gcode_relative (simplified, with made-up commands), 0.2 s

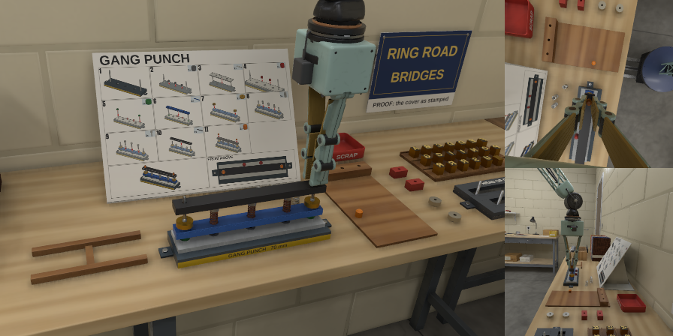R 795 252 128, 0 0 -100, -100 -1 0, 13. Camera 142 645 533, 81 -33 -48, -35 -94 6

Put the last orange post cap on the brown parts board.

G91 G1 X-0.2 Y-0.4 Z1.9 A0.0 B0.0 C0.0 S0.3
